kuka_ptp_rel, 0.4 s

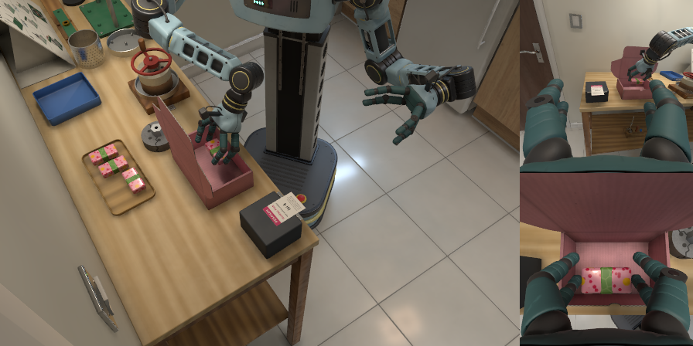R joints 88 10 -100 89 -120 94 28, 524 -37 118, 42 -32 -85, -60 -80 0, 72, tips 19 -44 131, 19 44 131, -19 45 131, -19 -45 131. L joints -8 14 55 118 -76 93 -143, 390 364 244, 70 -71 -7, -71 -70 6, 112, tips 19 66 131, 19 -66 131, -19 -66 131, -19 66 131. Torso joints 735. Base. Camera 1208 369 1070, -55 -22 -81, -34 94 -2

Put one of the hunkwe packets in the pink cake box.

R: PTP_REL {A1 -4.94, A2 -1.33, A3 -3.95, A4 -3.54, A5 -4.05, A6 -4.57, A7 1.98}
R: GRIP(72.0)
R: SET_middle({middle_x 0.0, middle_y -1.1, middle_z 0.0})
R: SET_ring({ring_x 0.0, ring_y 1.0, ring_z 0.0})
